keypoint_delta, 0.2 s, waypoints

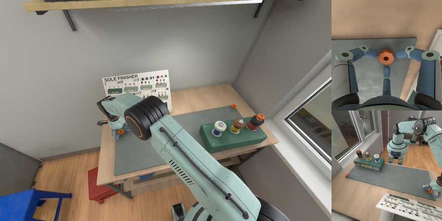R -284 712 426, 0 100 0, 32 0 95, 44, tips 0 -30 132, 26 15 133, -26 15 132. Base. Camera 1534, 0 76 65, 100 0 0

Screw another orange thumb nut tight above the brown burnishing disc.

R500509500501500504499500496t500502500i498499500m502499500
